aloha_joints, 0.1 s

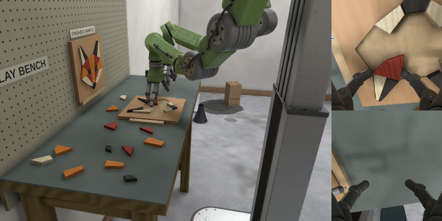R joints 28 -26 69 61 133 130 -155, 412 -371 65, 0 0 -100, -16 -99 0, 126, tips 18 -99 132, 18 106 126, -18 41 146, -18 -41 146. L joints -46 22 13 67 135 128 84, 423 -162 33, 0 0 -100, 13 99 0, 126, tips 18 102 129, 18 -106 126, -18 -32 147, -18 34 147. Torso joints 793. Base. Camera 142 895 449, 20 -90 -39, -98 -22 0
[-0.809, 0.388, 0.227, 1.163, 2.349, 2.228, 1.458, 1.00, 0.018, 0.102, 0.129, 0.018, -0.106, 0.126, -0.018, -0.032, 0.147, -0.018, 0.034, 0.147, 0.481, -0.456, 1.206, 1.059, 2.322, 2.267, -2.708, 1.00, 0.018, -0.099, 0.132, 0.018, 0.106, 0.126, -0.018, 0.041, 0.146, -0.018, -0.041, 0.146, 0.793, 0.000, 0.000, 0.000]

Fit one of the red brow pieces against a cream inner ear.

[-0.806, 0.405, 0.218, 1.147, 2.357, 2.214, 1.463, 1.00, 0.018, 0.101, 0.130, 0.018, -0.106, 0.126, -0.018, -0.029, 0.147, -0.018, 0.031, 0.147, 0.481, -0.455, 1.206, 1.058, 2.322, 2.268, -2.708, 1.00, 0.018, -0.103, 0.129, 0.018, 0.106, 0.126, -0.018, 0.041, 0.146, -0.018, -0.041, 0.146, 0.793, 0.000, 0.000, 0.000]
